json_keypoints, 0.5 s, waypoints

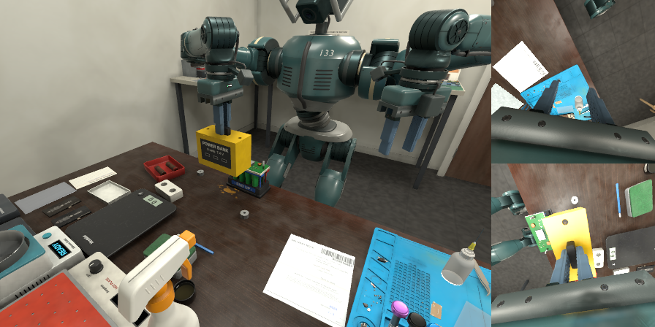R 516 -50 226, 0 -1 -100, 100 -1 0, 13. L 403 323 231, 0 0 -100, -76 65 0, 50. Base. Camera 950 316 436, -72 -49 -48, -57 82 0
{"right": {"points": [516.2, -48.8, 346.4, 499.8, -49.4, 226.4, 532.9, -49.7, 226.4]}, "left": {"points": [403.7, 324.0, 351.3, 376.7, 346.5, 231.3, 430.0, 300.4, 231.3]}, "base": [0.0, 0.0, 0.000]}

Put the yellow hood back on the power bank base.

{"right": {"points": [436.6, -36.4, 392.8, 423.5, -37.0, 272.7, 450.3, -37.2, 272.8]}, "left": {"points": [403.2, 324.3, 351.5, 376.2, 346.8, 231.4, 429.5, 300.7, 231.5]}, "base": [0.1, 0.0, 0.000]}
